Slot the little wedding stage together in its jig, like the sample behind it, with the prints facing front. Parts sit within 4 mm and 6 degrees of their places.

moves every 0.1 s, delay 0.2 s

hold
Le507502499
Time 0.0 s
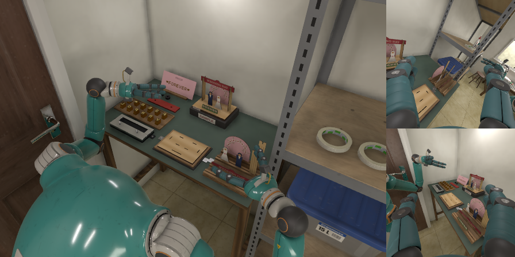C542 R533665397455507589589496545126t500425646i512574647m488574647e549728313 L469660477600507496500458409126t500575645i512426647m488426647e391727477

Le517504496
Le524505494
Le519503496
hold
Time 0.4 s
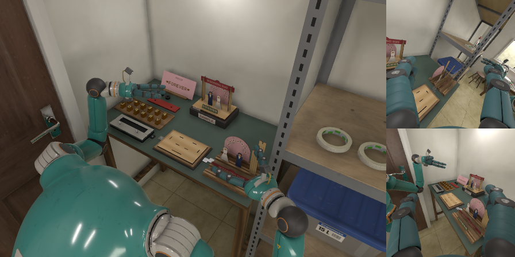C542 R533665397455507589589496545126t500425646i512574647m488574647e549728313 L469660477600507496500458409126t500575645i512426647m488426647e397729475

hold
R500501499t500501500i500499500m500499500 L500500500t500499500i500501500m500501500
R500510495500498500500t500509500i500491500m500491500 L501503500502502503500t500495500i500505500m500505500
R500522490499496500500t500512500i500488500m500488500 L502506500505504506500t500491500i500509500m500509500
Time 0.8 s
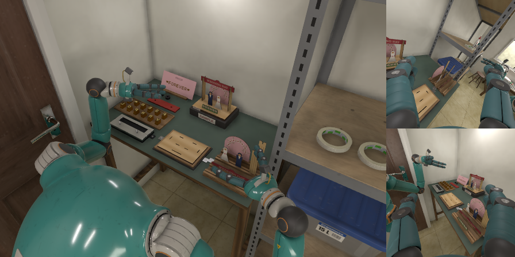C542 R533666397455507589589496545126t500425646i512573647m488573647e549728313 L469660477600507496500458409126t500575645i512426647m488426647e399729475

R498532486499495500500t500511500i500489500m500489500 L503508500507506509500t500488500i500512500m500512500
R496539484499494500500t500508499i500490499m500490499 L504509499509507510500t500490500i500511500m500511500
R493544485499494500500t500506500i500489500m500489500 L504511499510508511500t500492500i500511500m500511500
R490545487499493500500t500506500i500489500m500489500 L505511499509508512500t500495500i500511500m500511500
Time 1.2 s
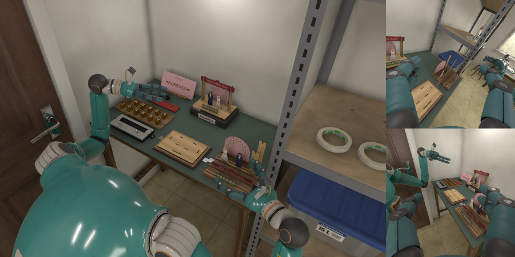C542 R532679391449508585586497552104t500439646i512559647m488559647e538739312 L470664476597520489497467406106t500562646i512439647m488439647e397725478

R487545492498492499500t500506500i500488500m500488500 L505511499509508513500t500495500i500511500m500511500
R485546497498493499500t500507500i500489500m500489500 L505511500510508512500t500494500i500511500m500511500
R483545502498493500500t500508500i500489500m500489500 L505511499510508512500t500493500i500511500m500511500
R480543506499493500500t500508500i500495500m500495500 L505511499510507512500t500492500i500511500m500511500e491477511
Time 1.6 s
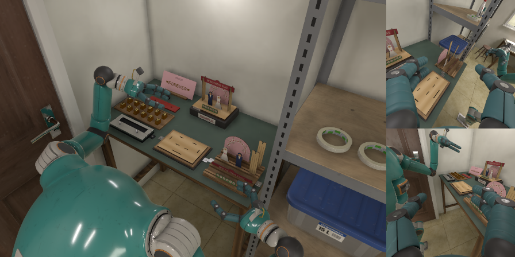C542 R527700387440509580580497560082t500446646i512545647m488545647e521750311 L472669476590540482489480403086t500556646i512452647m488452647e396717483

R479541510499494499500t500509500i500496500m500496500 L505511499510507512500t500491500i500512500m500512500e485473512
R476539513498495499500t500509500 L504512499510508512500t500491500i500512500m500512500e488473511
R501498500500500500500t500501500i500497500m500497500 L499500500500500500500t500491500i500512500m500512500
Rt500508499i500490499m500490499 L500501500t500491500i500505500m500505500
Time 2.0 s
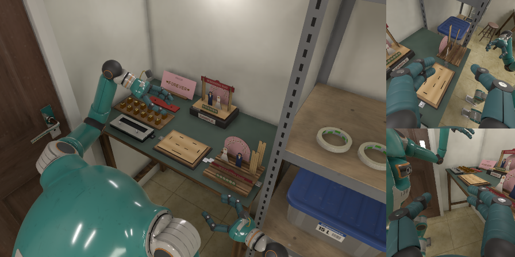C542 R517718391433510573574498568066t500456646i512539647m488539647e507756314 L474673475582553480484489402063t500546646i512466647m488466647e394709486

Rt500516497i500485497m500485497 Lt500489500i500506500m500506500
Rt500519496i500485497m500485497 Lt500488500
Rt500518496i500491498m500491498 Lt500498499i500502499m500502499
Rt500496502i500507502m500507502 Lt500496499i500505499m500505499
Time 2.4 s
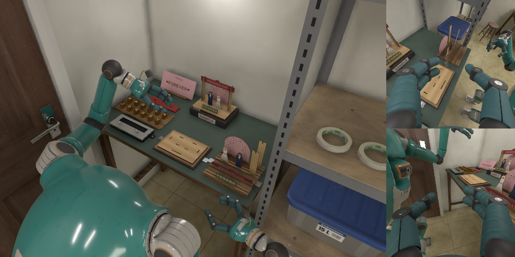C542 R520714389434510575575498566038t500471644i512526645m488526645e510755313 L474673475582554480483489402043t500533646i512473647m488473647e394709486

Rt500485503i500515502m500515502 Lt500490497i500509498m500509498
Lt500496500i500500501m500500501
Li500499500m500499500
Lt500500501i500496501m500496501
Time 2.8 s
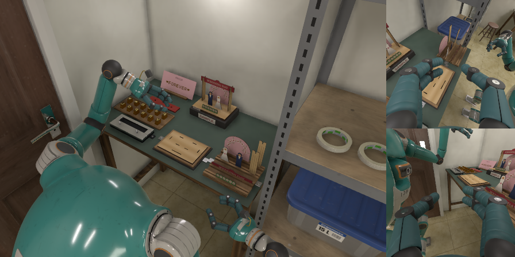C542 R520713389434510575575498566054t500464645i512535646m488535646e510755313 L474673475582553480483488402029t500526644i512479646m488479646e394709486

B500499500
B500495500
B499490500
B499485500
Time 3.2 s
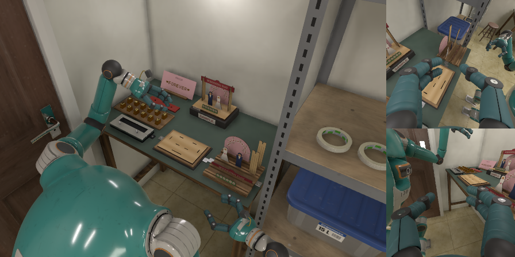C542 R520713389434510575575498566060t500461645i512538646m488538646e511755313 L474673475582553479483488402033t500526645i512476647m488476647e394709486

B499481500
B498477499
B498473499
B498470500
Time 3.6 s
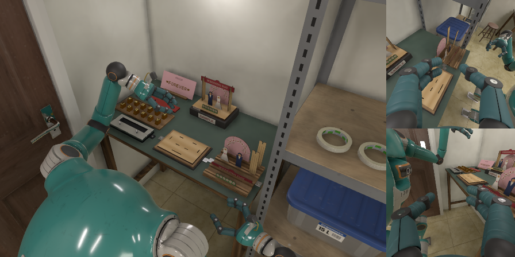C542 R527713384434510575575498566060t500461645i512538646m488538646e517755308 L481673470582553479483488402033t500526645i512476647m488476647e401709481

B498467500
B498465500
B498464500
B497464500
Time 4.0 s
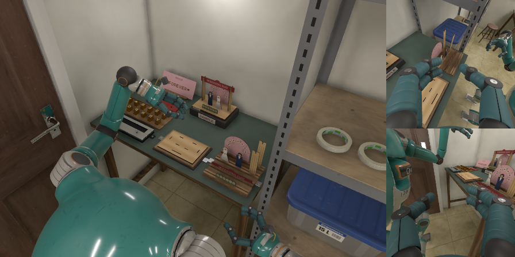C542 R538713375434510575575498566060t500461645i512538646m488538646e529755299 L492673461582553479483488402033t500526645i512476647m488476647e413709472

B497465500
B498465500
B498467500
B498469500
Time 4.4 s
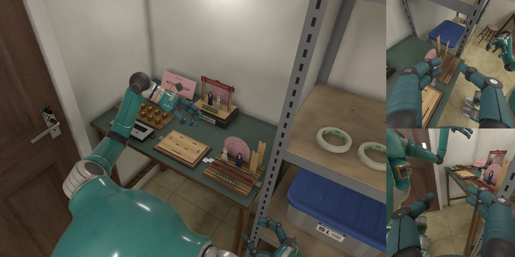C542 R551713366434510575575498566060t500461645i512538646m488538646e542755289 L505673451582553479483488402033t500526645i512476647m488476647e425709463

R499500500 B498472500
B498475500
B498479500
B499483500
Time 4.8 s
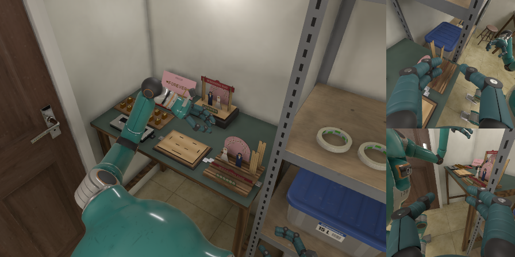C542 R561713358434510575575498566060t500461645i512538646m488538646e552755282 L516673444582553479483488402033t500526645i512476647m488476647e436709455

B500488499
B500494499
hold
hold
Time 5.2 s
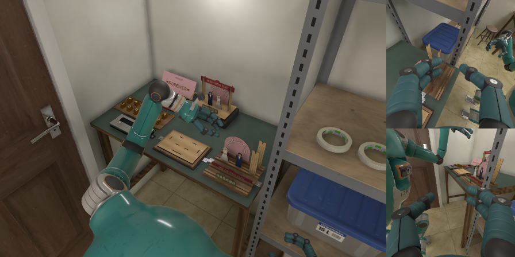C542 R566714354434509575575498566060t500461645i512538646m488538646e556755278 L521673440582554479483488402033t500526645i512476647m488476647e440709452

hold
hold
L502508499502502503500t500499500i500502500m500502500
L504518498505504506500t500496500i500505500m500505500e493496502
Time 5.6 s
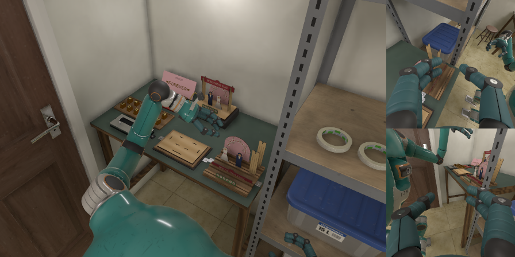C542 R566713355434510575575498566060t500461645i512538646m488538646e556755278 L520673441582553479483488402033t500526645i512476647m488476647e440709452

L506526498507506509500t500496500i500505500m500505500e488493503
L506531498509507510500t500496500
L507534497510508511500t500495499i500505499m500505499
L508535497510508512500t500498500i500501500m500501500e500494502
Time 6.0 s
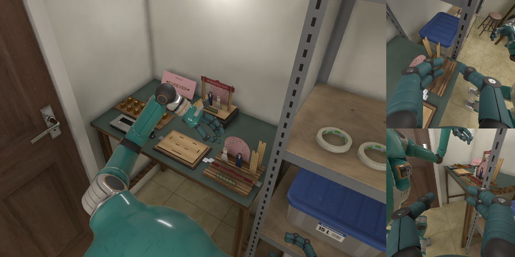C542 R566713354434510575575498566060t500461645i512538646m488538646e556755278 L522684440573565479476496403024t500522645i512480647m488480647e437707453

L508534497510508512500t500496499i500504499m500504499e498489504
L508535497510507512500t500501501i500499500m500499500e503492503
L508535497510507512500
L508535496509508512500e509494501
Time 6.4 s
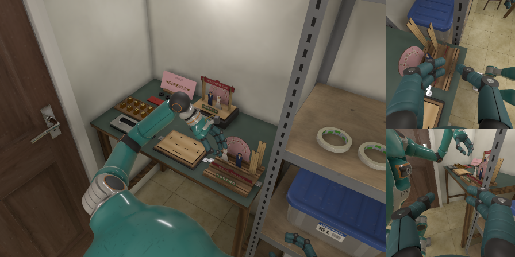C542 R566713354434510575575498566060t500461645i512538646m488538646e556755278 L525700438557580482464505407018t500518645i512483646m488483646e438705454

L508533497509508511500e507490503
L507531498509507510500e509493502
L505525498507505508500
L504518498505504506500
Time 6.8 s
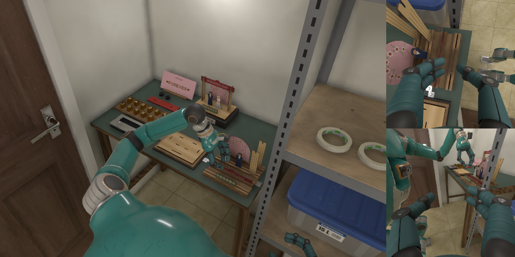C542 R566713354434510575575498566060t500461645i512538646m488538646e556755278 L528716437540591488452510413021t500520646i512481646m488481646e442702454

L503513498503502504500
L502508499
L501505500
hold
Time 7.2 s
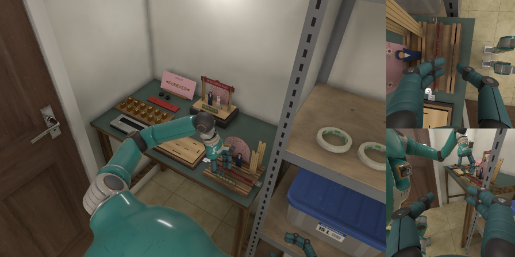C542 R566713354434510575575498566060t500461645i512538646m488538646e556755278 L529722436534594492448511415021t500520646i512481646m488481646e445703454

L500501499
hold
L500500500
hold
L500502500t500499500
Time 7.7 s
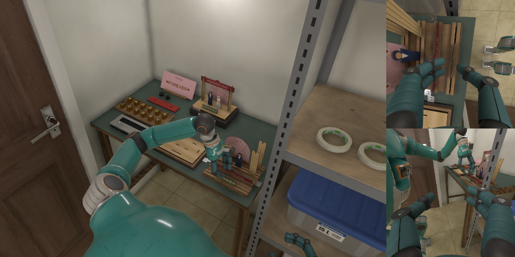C542 R566713354434510575575498566060t500461645i512538646m488538646e556755278 L529723436534594491448511415021t500520646i512481646m488481646e445703454

L502510499500501501500t500496499i500502500m500502500
L504519497t500496500i500503500m500503500
L503521498t500494498i500504499m500504499
L501518499t500487495i500510497m500510497
L500511500t500498500i500501500m500501500
